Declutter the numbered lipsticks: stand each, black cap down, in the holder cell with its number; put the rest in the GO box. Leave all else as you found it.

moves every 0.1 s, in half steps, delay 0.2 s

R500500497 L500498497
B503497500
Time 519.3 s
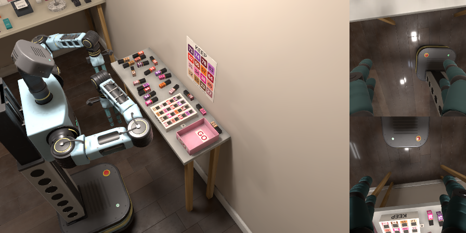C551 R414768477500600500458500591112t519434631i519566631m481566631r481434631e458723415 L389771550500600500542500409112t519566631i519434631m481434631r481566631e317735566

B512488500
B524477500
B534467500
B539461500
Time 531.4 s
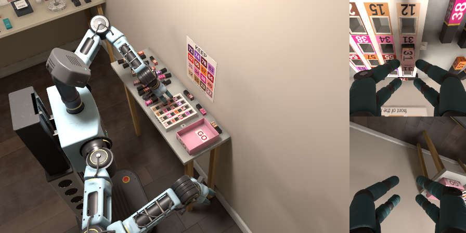C551 R515757371528588538420500560027t519478631i519521631m481521631r481479631e433723316 L478783515537590523447500585025t519520631i519479631m481481631r481519631e407695545

L499470502
L497442508501498498500
L489428534503498495500e447484517
R497498500 L482434568506496492500e426496529
L474464599507494490500e414516540
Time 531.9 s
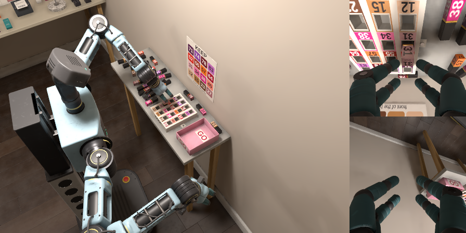C551 R516757371528588538420500560027t519478631i519521631m481521631r481479631e433723316 L478779515537590523447500585026t519521631i519479631m481479631r481521631e405694545

L472494617508492489500e415532541
L472520624509492487500
L472532624512492486500
L472548617512492486500
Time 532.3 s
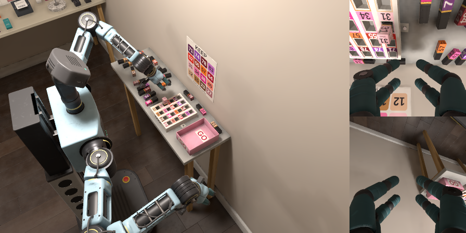C551 R515757371528588538420500560027t519478631i519521631m481521631r481479631e434724316 L475771529541587527445500583026t519521631i519479631m481479631r481521631e391695551

L474560607511492488500
L482570575
L489570541
L494552513
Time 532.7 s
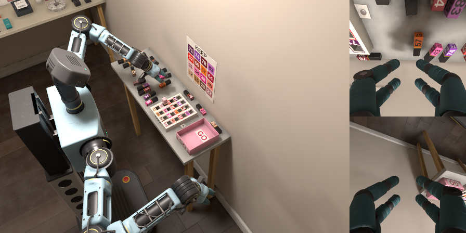C551 R515757371528588538420500560027t519478631i519521631m481521631r481479631e434723316 L471778549546582534441500581026t519521631i519479631m481479631r481521631e379704556

hold
hold
hold
hold
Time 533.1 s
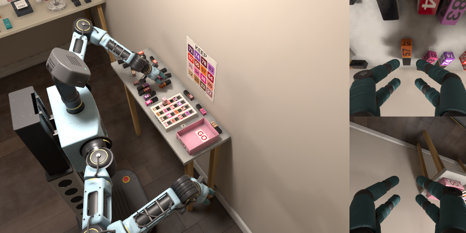C551 R516757371528588537420500560027t519478631i519521631m481521631r481479631e434723316 L470787555547581535440500580026t519521631i519479631m481479631r481521631e380708557

L503518500
L504538498
L504552498e536502498
L500550500e538496495
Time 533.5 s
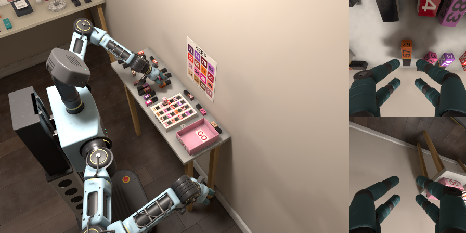C551 R515757371528588538420500560027t519478631i519521631m481521631r481479631e434723316 L470788555547581535440500580026t519521631i519479631m481479631r481521631e380708557

L498534499e528492495
Le515494496
hold
hold
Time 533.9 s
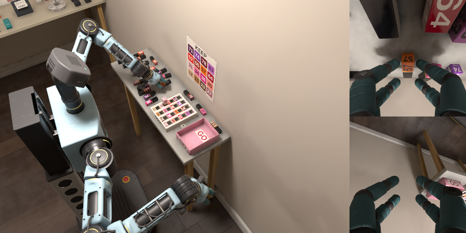C551 R516757371528588537420500560027t519478631i519521631m481521631r481479631e434723316 L471796554547581536440500580026t519521631i519479631m481479631r481521631e386708557

hold
L499500502t500495500i500505500m500504500r500496500
hold
Lt500495500i500505500m500504500r500496500
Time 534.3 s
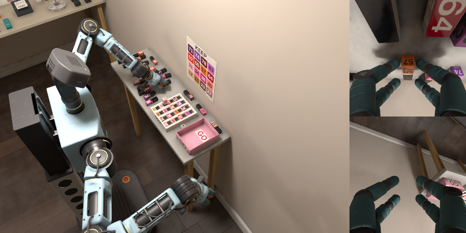C551 R515757371528588538420500560027t519478631i519521631m481521631r481479631e434724316 L471797554547581535440500580025t519521631i519479631m481479631r481521631e387707556

Lt500499500i500502499m500501500r500499500
Li500502499
hold
hold
L498468499
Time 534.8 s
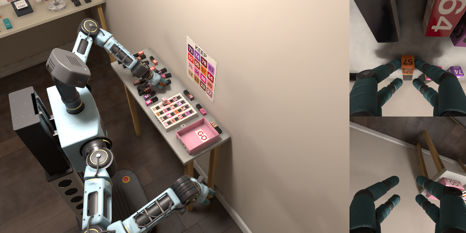C551 R515757371528588538420500560027t519478631i519521631m481521631r481479631e434724316 L471797554547581535440500580018t519517631i519483631m481483631r481517631e387707556

L497432498
L498390499
L501368491
L519372462499502502500i500501500
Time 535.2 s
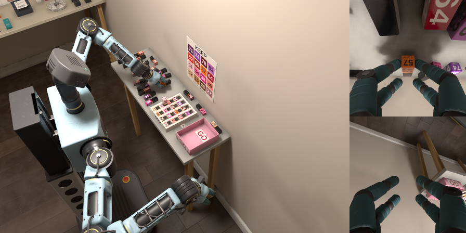C551 R516757371528588537420500560027t519478631i519521631m481521631r481479631e434724316 L471793554547581535440500580018t519517631i519483631m481483631r481517631e385705556

L537394426498504503500
L556434393497506505500
L567468373495506507500t500498500i500502500m500501500r500499500e606460460
L572492362494506508500t500498499e621484460
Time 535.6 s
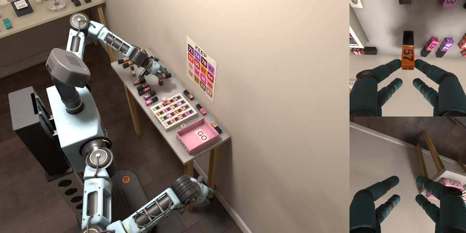C551 R515757371528588537420500560027t519478631i519521631m481521631r481479631e434724316 L473772549547581535441500581018t519517631i519483631m481483631r481517631e381696553

L574504359493506507500e622510461
L574508359494508505500i500503499e620538464
L567508369495508504500t500499500e608586485
L544504409494506501500e573588500
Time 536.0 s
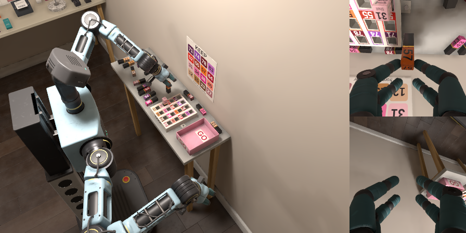C551 R516757371528588537420500560027t519478631i519521631m481521631r481479631e434723316 L485768527544584531443499582018t519517631i519483632m481484631r481516631e400691546

L521502456e536564508
Le507526507
hold
hold
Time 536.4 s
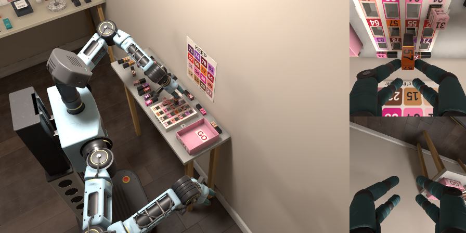C551 R516757371528588538420500560027t519478631i519521631m481521631r481479631e434724316 L494769510543586528446499584018t519517631i519483631m481484631r481516631e415703544

L498500499
hold
L497500500500504500500
L500498497500520500500e490492503
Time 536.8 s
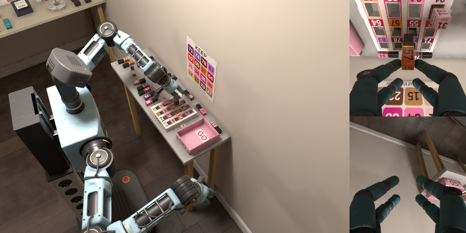C551 R516757371528588538420500560027t519478631i519521631m481521631r481479631e433723316 L494769510544586527446501584018t519517631i519483631m481484631r481516631e415704544

L500498493501540498500e478484507
L504500488501562496500e469478510
L503500485501574496500e460486519
L503500485501582496500e459492520
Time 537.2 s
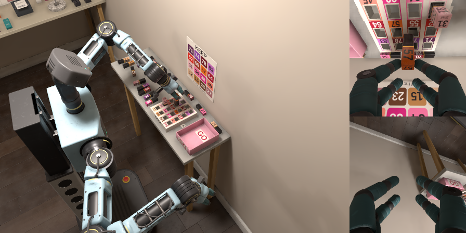C551 R516757371528588538420500560027t519478631i519521631m481521631r481479631e434723316 L495770509545586525451501587018t519517631i519483631m481484631r481516631e413703545

L503498485501584496500e463500521
L503498485499586494500e469502517
L503498485499584494500e478506514
L501500484497586493500e488512511
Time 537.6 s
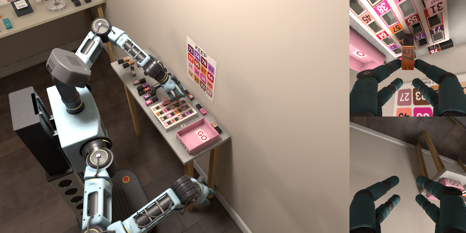C551 R515757371528588538420500560027t519478631i519521631m481521631r481479631e434724316 L496770506553585501498500600018t519517631i519483631m481484631r481516631e406701548

L500500486497584493500e500518507
L500500486496586495500e508526506
L502498487496584495500e519528501
L500498486496576495500e527526497
